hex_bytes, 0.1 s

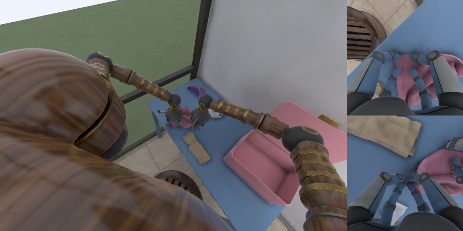R 181 836 437, 0 100 0, -12 0 99, 12, tips 0 -13 179, 14 3 178, 1 19 175, -12 2 177. L 4 875 476, 0 100 0, -64 0 77, 43, tips 0 31 179, 31 0 179, 0 -31 179, -31 0 179. Base. Head 35 58. Camera 1685, 0 85 53, 100 0 0

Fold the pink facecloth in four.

800800800800800800FFF8008008008008008008008008008008008007F7806808800800800C5C800800800800800800800800800800800800800800800800800
